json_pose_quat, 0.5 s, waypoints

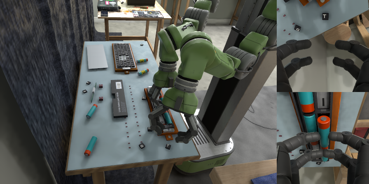R 490 263 38, 3 24 -97, -99 12 0, 12, tips 18 -11 131, 18 17 131, -18 6 130, -18 -6 130. L 549 431 87, 25 29 -92, -76 65 0, 39, tips 19 28 131, 18 -28 131, -18 -28 131, -18 28 130. Base. Camera 752 719 522, -25 -73 -63, -96 27 7
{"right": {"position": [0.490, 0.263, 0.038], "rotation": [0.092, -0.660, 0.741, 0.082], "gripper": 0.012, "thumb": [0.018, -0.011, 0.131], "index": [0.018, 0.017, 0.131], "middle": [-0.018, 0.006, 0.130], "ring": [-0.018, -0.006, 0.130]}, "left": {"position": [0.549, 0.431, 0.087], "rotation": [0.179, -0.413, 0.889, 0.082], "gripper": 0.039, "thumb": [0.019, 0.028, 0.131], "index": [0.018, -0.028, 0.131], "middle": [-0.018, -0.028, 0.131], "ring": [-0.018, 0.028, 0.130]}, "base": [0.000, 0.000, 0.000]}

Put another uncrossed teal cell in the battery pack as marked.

{"right": {"position": [0.490, 0.264, 0.038], "rotation": [0.110, -0.658, 0.739, 0.099], "gripper": 0.016, "thumb": [0.018, -0.014, 0.130], "index": [0.018, 0.019, 0.131], "middle": [-0.018, 0.008, 0.130], "ring": [-0.018, -0.008, 0.130]}, "left": {"rotation": [0.175, -0.419, 0.887, 0.081], "gripper": 0.040, "index": [0.018, -0.027, 0.130], "middle": [-0.018, -0.028, 0.130], "ring": [-0.018, 0.027, 0.131]}}
